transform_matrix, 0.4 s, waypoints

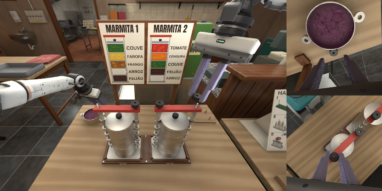R 431 -172 339, -15 20 -97, 78 62 1, 27. L 712 289 56, 40 -11 -91, 26 97 0, 55. Base. Head 0 37. Camera 156 -1 546, 80 0 -61, 0 -100 0
right matrix: -0.602 0.784 -0.151 0.431 0.758 0.621 0.199 -0.172 0.250 0.005 -0.968 0.339; gripper: 0.027
left matrix: -0.881 0.259 0.396 0.712 0.235 0.966 -0.108 0.289 -0.411 -0.001 -0.912 0.056; gripper: 0.055
base: 0.000 0.000 0.000
head: -0.002 0.651

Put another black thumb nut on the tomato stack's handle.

right matrix: -0.609 0.778 -0.154 0.427 0.753 0.628 0.197 -0.180 0.250 0.004 -0.968 0.336; gripper: 0.017
left matrix: -0.881 0.258 0.396 0.712 0.235 0.966 -0.107 0.289 -0.410 -0.001 -0.912 0.055
